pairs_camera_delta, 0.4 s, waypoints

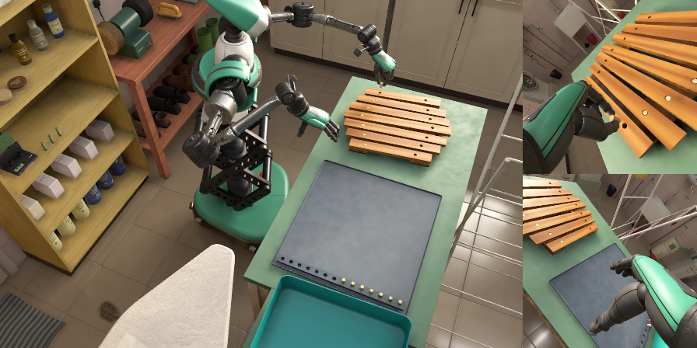R 190 -136 1624, 6 63 77, 100 0 -8, 96, tips 15 -12 123, 21 106 124, 4 106 125, -12 107 122, -28 104 102. L 514 -390 2037, 6 66 75, -79 -43 44, 1, tips 15 -35 124, 16 -58 126, 6 -44 71, -10 -41 62, -21 -40 56. Base. Camera 1449, -6 -63 -77

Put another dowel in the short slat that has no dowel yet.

R: position x=+0 y=+1 z=+0 thumb thumb_x=+0 thumb_y=+0 thumb_z=+0 index index_x=+0 index_y=+0 index_z=+0 middle middle_x=+0 middle_y=+0 middle_z=+0 ring ring_x=+0 ring_y=+0 ring_z=+0 little little_x=+0 little_y=+0 little_z=+0 | L: position x=+0 y=+1 z=+9 rotation rx=+0.1 ry=-0.3 rz=-0.5 grip=-1 thumb thumb_x=+0 thumb_y=-4 thumb_z=-1 index index_x=+0 index_y=+3 index_z=-1 middle middle_x=+0 middle_y=+0 middle_z=+0 ring ring_x=+0 ring_y=+1 ring_z=+1 little little_x=+0 little_y=+0 little_z=+0 | base forward=+0 left=+0 turn_left=+0.0
